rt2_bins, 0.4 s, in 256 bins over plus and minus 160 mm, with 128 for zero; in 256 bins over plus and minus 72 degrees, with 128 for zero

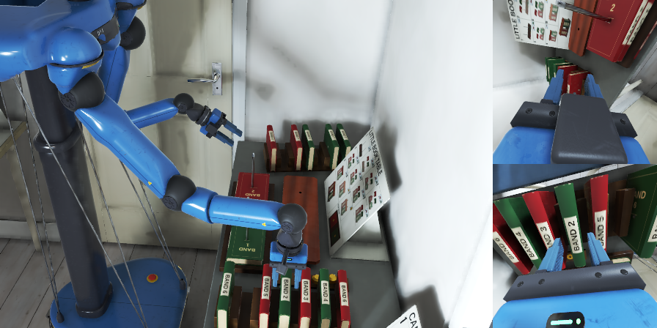R 637 -394 155, 0 0 -100, -100 1 0, 47. L 430 228 217, 81 0 -58, -58 0 -81, 43. Base. Camera 598 -1377 1209, -6 82 -57, 100 9 2

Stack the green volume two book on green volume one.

0 129 128 97 128 127 128 125 128 128 128 128 128 128 139 128 128 128
